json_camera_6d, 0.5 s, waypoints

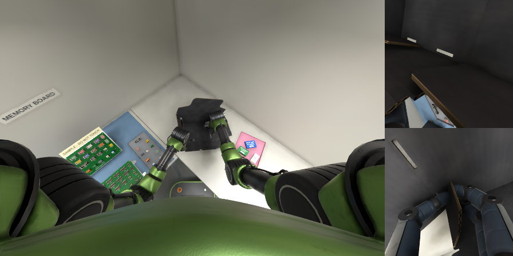R 115 -6 1030, -42 17 89, -88 -31 -36, 0, tips 0 -6 142, 12 10 144, -12 7 146. L -87 82 924, -17 -11 98, 17 98 14, 69, tips 0 43 146, 12 -45 147, -12 -42 147. Base. Head 0 63. Camera 939, 0 -46 -89
{"right": {"position": [0.115, -0.006, 1.030], "rotation": [-0.215, 0.935, -0.281, -0.879, -0.311, -0.360], "gripper": 0.000, "thumb": [0.000, -0.006, 0.142], "index": [0.012, 0.010, 0.144], "middle": [-0.012, 0.007, 0.146]}, "left": {"position": [-0.087, 0.082, 0.924], "rotation": [0.970, -0.192, 0.148, 0.172, 0.976, 0.137], "gripper": 0.069, "thumb": [0.000, 0.043, 0.146], "index": [0.012, -0.045, 0.147], "middle": [-0.012, -0.042, 0.147]}, "base": [0.000, 0.000, 0.000], "head": [-0.001, 1.099]}

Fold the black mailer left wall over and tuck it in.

{"right": {"position": [0.109, 0.006, 1.044], "rotation": [-0.209, 0.936, -0.284, -0.888, -0.303, -0.347], "gripper": 0.000, "thumb": [0.000, 0.003, 0.139], "index": [0.012, -0.003, 0.141], "middle": [-0.012, -0.003, 0.142]}, "left": {"position": [-0.078, 0.061, 0.936], "rotation": [0.993, 0.075, 0.088, -0.079, 0.996, 0.047], "gripper": 0.058, "thumb": [0.000, 0.038, 0.146], "index": [0.012, -0.038, 0.146], "middle": [-0.012, -0.036, 0.147]}, "base": [0.000, 0.001, 0.002], "head": [0.002, 1.099]}
